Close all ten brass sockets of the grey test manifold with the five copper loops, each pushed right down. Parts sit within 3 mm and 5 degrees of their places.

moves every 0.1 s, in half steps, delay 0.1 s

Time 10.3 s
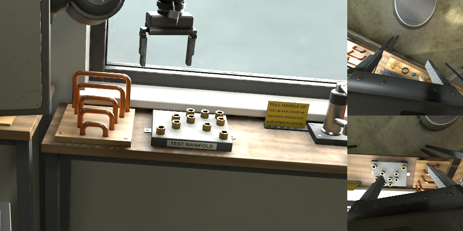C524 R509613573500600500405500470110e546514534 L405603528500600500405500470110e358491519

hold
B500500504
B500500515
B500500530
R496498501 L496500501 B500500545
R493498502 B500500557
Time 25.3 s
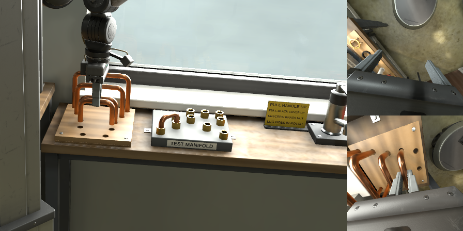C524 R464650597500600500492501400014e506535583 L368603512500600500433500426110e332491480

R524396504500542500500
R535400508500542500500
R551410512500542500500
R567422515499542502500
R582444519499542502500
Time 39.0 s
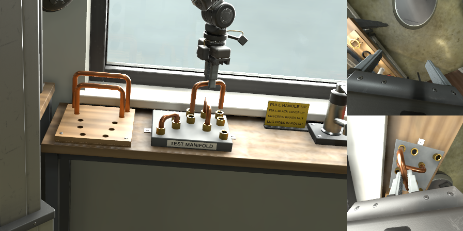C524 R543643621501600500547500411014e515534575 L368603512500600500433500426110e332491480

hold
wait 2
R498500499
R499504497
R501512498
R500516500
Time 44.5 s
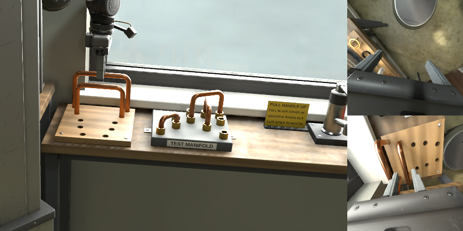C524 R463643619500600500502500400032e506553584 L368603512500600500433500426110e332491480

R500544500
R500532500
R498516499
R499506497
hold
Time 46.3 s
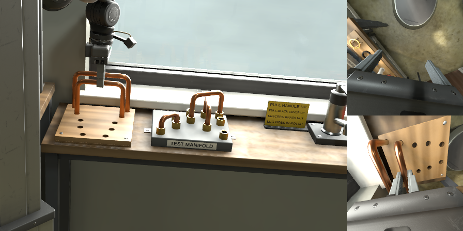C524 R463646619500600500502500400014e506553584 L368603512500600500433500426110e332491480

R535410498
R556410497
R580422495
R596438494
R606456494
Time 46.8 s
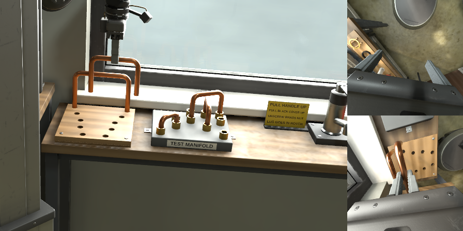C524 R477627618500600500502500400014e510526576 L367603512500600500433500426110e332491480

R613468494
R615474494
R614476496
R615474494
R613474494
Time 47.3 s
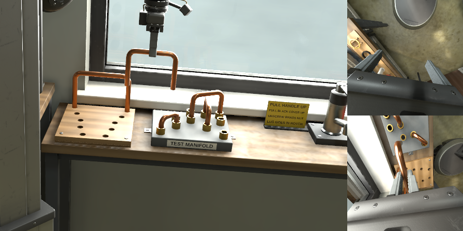C524 R505620617500600500502500400014e515515566 L368603512500600500433500426110e331491480

R613478494
R615486494
R610510495
R599534495
R573562497
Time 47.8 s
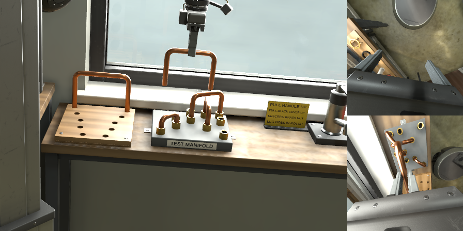C524 R532620615500600500502500400014e518516563 L368603512500600500433500426110e331491480

R543576498
R517576500
R504564499
R498544499
R499530497
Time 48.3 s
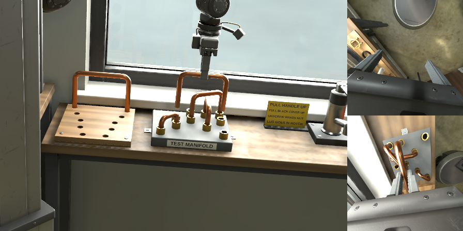C524 R537637615500600500502500400014e519527567 L368603512500600500433500426110e331491480

hold
R498504499
hold
hold
R501500498
R501504498
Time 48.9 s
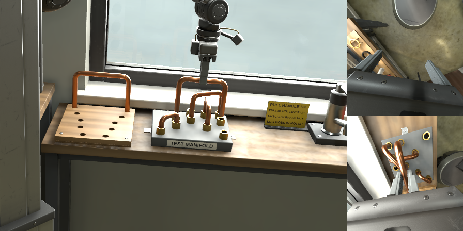C524 R537639615500600500502500400014e519528567 L368603512500600500433500426110e332491480

R498512499
R498518499
R498522499
R500522500
R500522500
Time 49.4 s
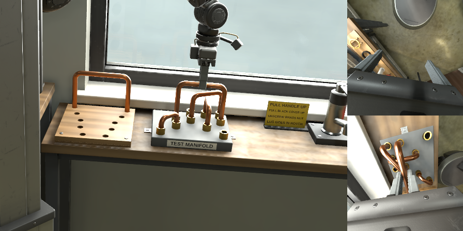C524 R537643615500600500502500400014e519531569 L368603512500600500433500426110e332491480

R501520498
R500516500
R500510500
hold
hold
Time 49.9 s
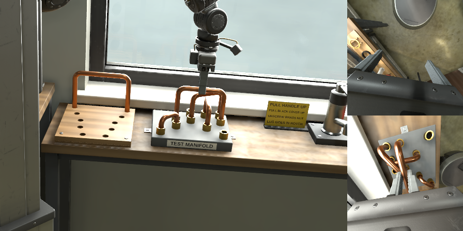C524 R537646615500600500502500400014e519534569 L367603511500600500433500426110e332491480

hold
R500504500500500500518
R500502500
R500500500
hold
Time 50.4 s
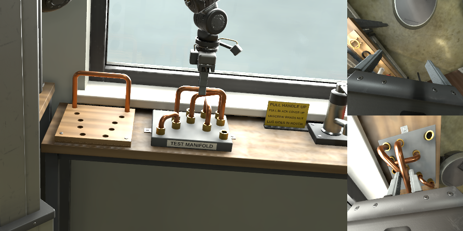C524 R537646615500600500502500400032e519533569 L368603512500600500433500426110e332491480

hold
hold
hold
hold
hold
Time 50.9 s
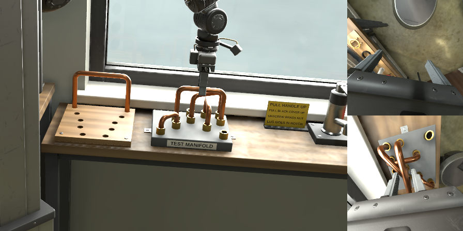C524 R537646615500600500502500400032e519533569 L367603512500600500433500426110e332491480

hold
hold
hold
hold
hold
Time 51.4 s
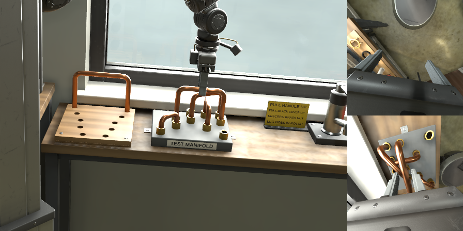C524 R537646615500600500502500400032e519533569 L368603512500600500433500426110e332491480

R500484500
R496464499
R482442502
R462432505
R434438512
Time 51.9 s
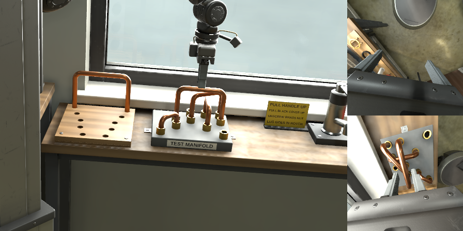C524 R534637616500600500502500400032e519527567 L368603512500600500433500426110e332491480

R408452518
R391470520
R386480523
R384490522
R381496523
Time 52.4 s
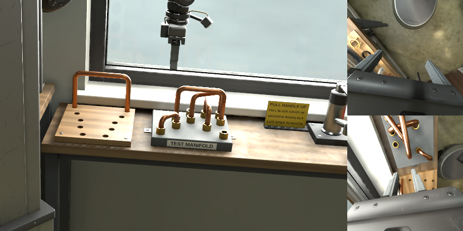C524 R509629621501600500502500400032e516523569 L368603512500600500433500426110e332491480

R382500521
R382502521
R384504522
R384508522
R392510523
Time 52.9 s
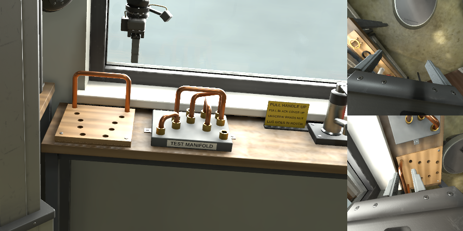C524 R481629626501600500502500400032e510534579 L367603512500600500433500426110e332491480

R403512521e468614542
R438510512e478578526 Le500500500
R470508506e486532514
R483502505e490492509
R480502503e488482510
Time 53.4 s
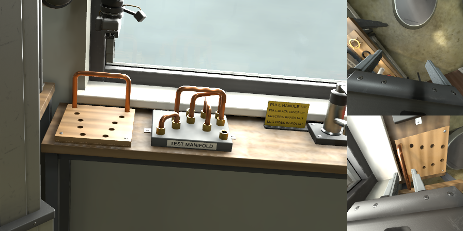C524 R468632629500600500502500400032e505549585 L368603512500600500433500426110e332491480

R478504503
R480508503
R482506504
R487510502
R489514500
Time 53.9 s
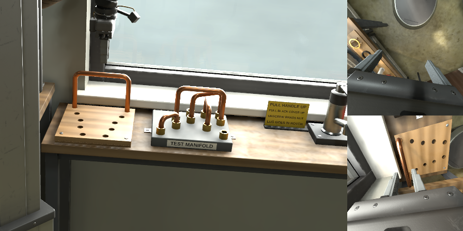C524 R463634630500600500502500400032e501543588 L367603512500600500433500426110e332491480

R494514500
R498508499
hold
hold
hold
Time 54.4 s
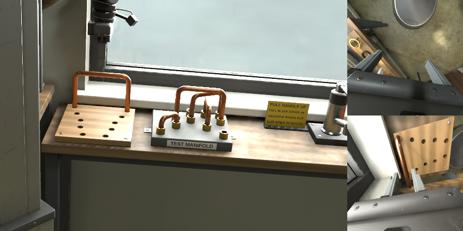C524 R463636630500600500502500400032e500542588 L368603512500600500433500426110e332491480

R500516500
R499534502
R499548502
R500548500
R500538500
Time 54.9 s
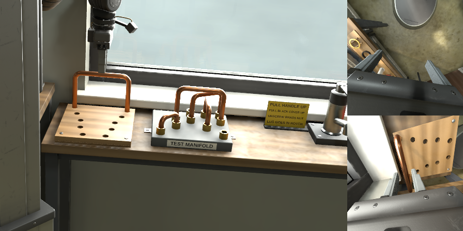C524 R463643630500600500502500400032e497542590 L367603512500600500433500426110e332491480

R501524498
R498510499
hold
hold
R500500500500500500468
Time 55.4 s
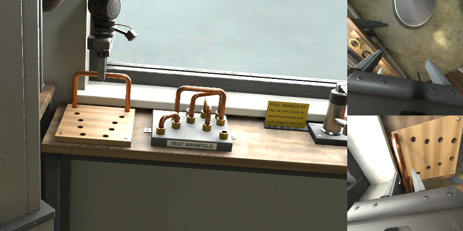C524 R462647630500600500502500400032e495543591 L368603512500600500433500426110e332491480

hold
hold
hold
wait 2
R500482500
R500464500
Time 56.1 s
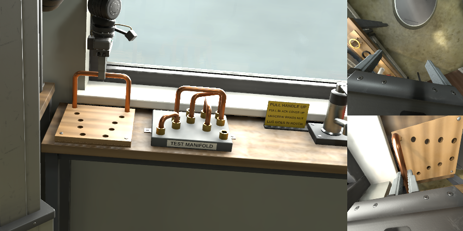C524 R463646630500600500502500400014e496543591 L368603512500600500433500426110e332491480

R503438499
R508422496e531494479
R515416495500506500500e533500478
R522422493500514500500e534498476
R529428491500520500500e527480478
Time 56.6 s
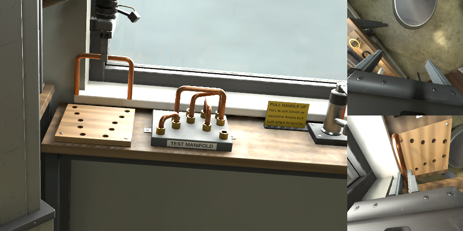C524 R465629630500600500498500400014e503542586 L367603512500600500433500426110e332491480

R540434489500524500500e525444471
R554436485500528500500e518412466
R571440481500532500500e520402456
R587448476498534499500e528414446
R599460472500536500500
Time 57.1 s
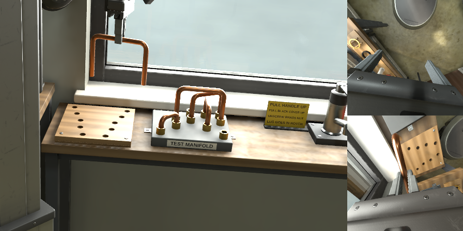C524 R479615626500600500475500403014e509525577 L367603512500600500433500426110e332491480

R610474471500538500500
R613484470501538498500
R615494471499536497500
R612500472499536497500
R610506471500538500500
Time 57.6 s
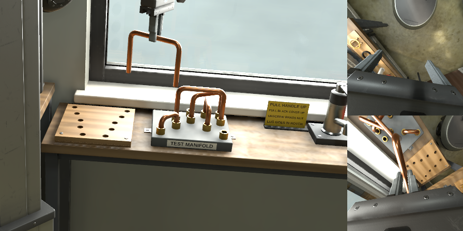C524 R505612619500600500447500415014e517517564 L368603512500600500433500426110e332491480

R610510471500538500500
R610514471500538500500
R610520471501536498500
R606528472501536498500
R594540474499530497500
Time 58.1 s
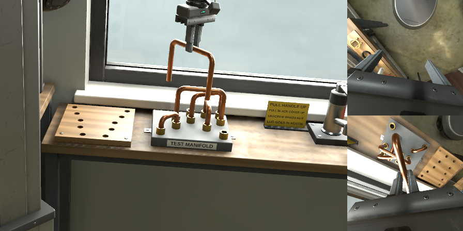C524 R532616612500600500423500436014e524518556 L368603512500600500433500426110e332491480

R575554480
R549564488
R525564496
R507554498
R501538498
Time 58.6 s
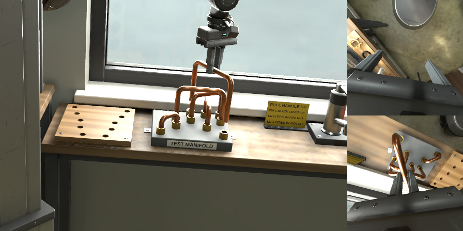C524 R543631610500600500419500442014e526527558 L368603512500600500433500426110e332491480

R497522497
R498508499
hold
hold
hold
R500500500502502501500
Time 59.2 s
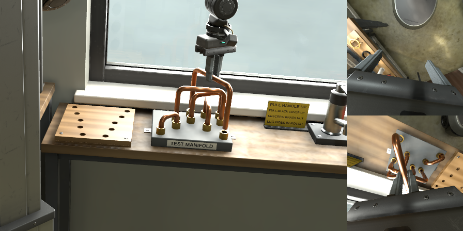C524 R543634610501600500419500442014e526529559 L368603512500600500433500426110e332491480

R500504500
R498510499
R498516499
R498520499
R500522500
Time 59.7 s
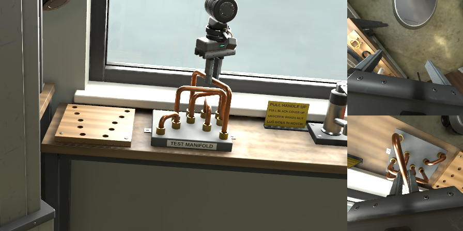C524 R543637610500600500418500443014e526531559 L368603512500600500433500426110e332491480

R501522498
R501522498
R501516498
R500510500
hold
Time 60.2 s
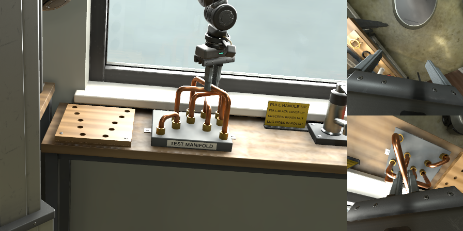C524 R543641610500600500418501443014e526534560 L367603512500600500433500426110e332491480

hold
hold
R500502500500500500518
R498500499
hold
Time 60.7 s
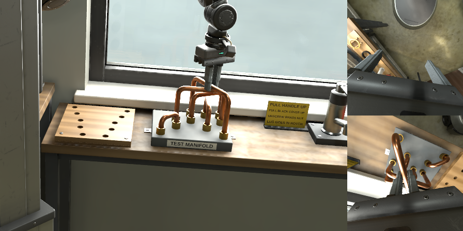C524 R543641610500600500418501443028e526534560 L368603512500600500433500426110e332491480

hold
hold
hold
hold
hold
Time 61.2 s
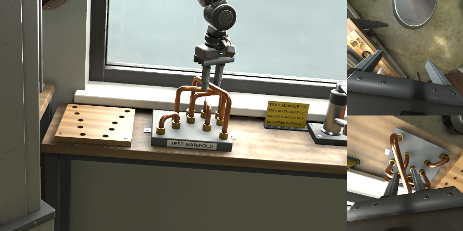C524 R543641610500600501418501443032e526534560 L368603512500600500433500426110e332491480

hold
hold
R501484498
R501466498
R501442498
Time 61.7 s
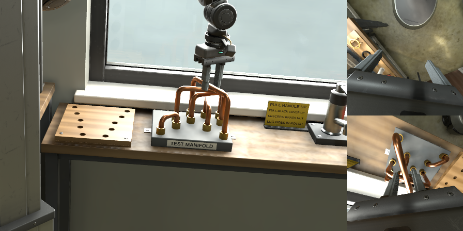C524 R543638610500600501418501443032e526532559 L368603512500600500433500426110e332491480

R499426491
R499416472
R501418449
R502438429
R503460420499500502500
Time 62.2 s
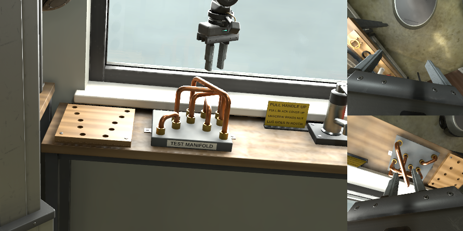C524 R543621602501600501418501443032e528519548 L367603512500600500433500426110e332491480

R502482424
R501494439
R501500456
R500500470
hold
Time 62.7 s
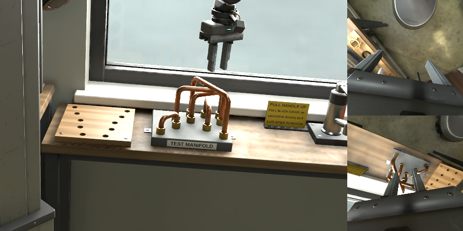C524 R543618588500600501418500443032e530514536 L368603512500600500433500426110e332491480

R500500494
hold
hold
hold
hold
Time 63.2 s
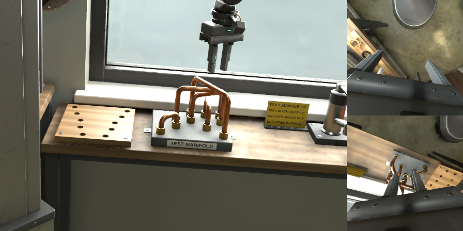C524 R544618587500600500418500443032e531514536 L368603512500600500433500426110e332491480

hold
hold
hold
hold
hold
